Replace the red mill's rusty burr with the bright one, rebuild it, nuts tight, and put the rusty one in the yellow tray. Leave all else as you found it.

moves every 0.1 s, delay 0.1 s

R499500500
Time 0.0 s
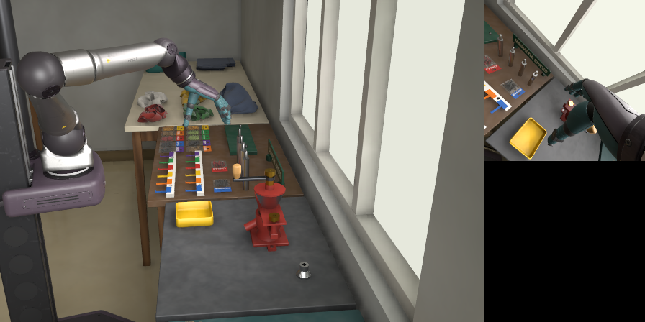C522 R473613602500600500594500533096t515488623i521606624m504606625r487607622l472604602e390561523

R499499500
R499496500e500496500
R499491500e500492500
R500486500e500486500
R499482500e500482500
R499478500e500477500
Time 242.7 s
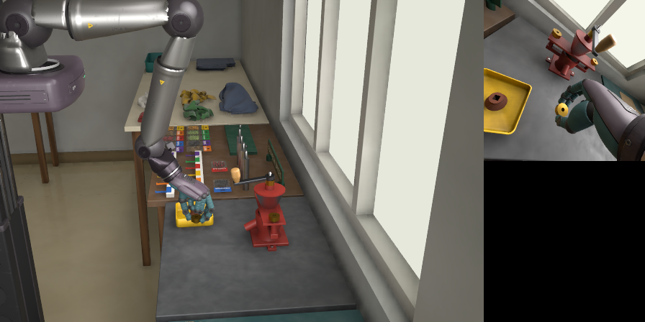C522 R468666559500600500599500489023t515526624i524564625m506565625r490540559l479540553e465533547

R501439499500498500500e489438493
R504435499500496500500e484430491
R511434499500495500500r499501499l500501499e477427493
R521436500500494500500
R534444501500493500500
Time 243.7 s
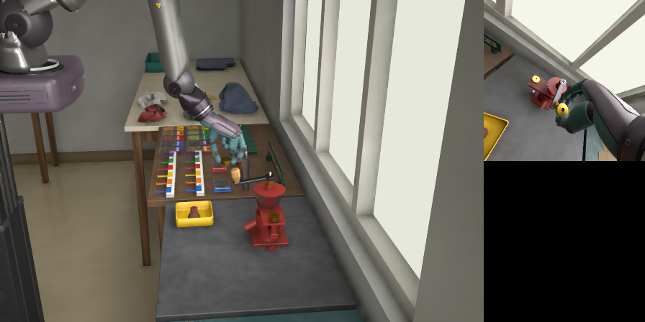C522 R492625560500600500600500503023t515526624i524564625m506565625r490542556l478542551e450487543

R565504504500495499500
R559510503500496499500
R545514502
R527515501
R512511501
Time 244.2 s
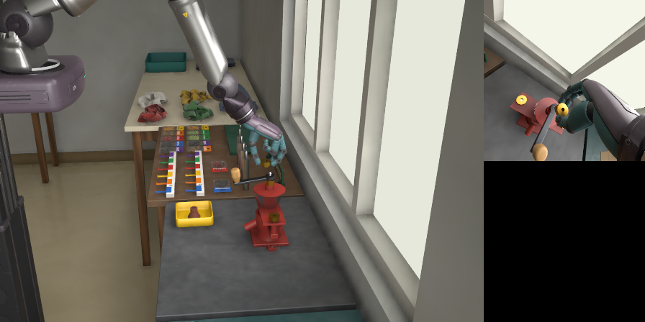C522 R517628562500600499600500510023t515526624i524564625m506565625r490542556l478542551e454495545

R503506500
hold
hold
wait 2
R499500500
hold
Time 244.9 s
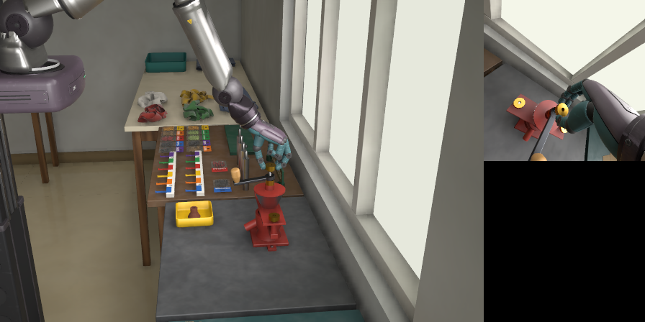C522 R519631562501600500600499510023t515526624i524564625m506565625r490542556l478542551e456498546

R499502500500502500500
R499503500500505500500
R499504500500508500500
R499505499500509500500
R499505500500510500500
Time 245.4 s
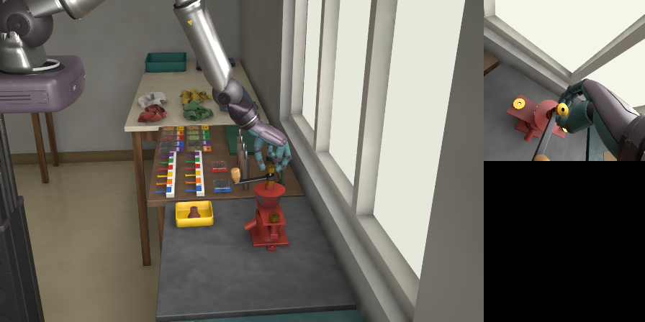C522 R519632563500600500600500504023t515526624i524564625m506565625r490542556l478542551e457499549

R499504499500512500500
R499503499500513500500
R499501499500513500500
R500500499500509500500
hold
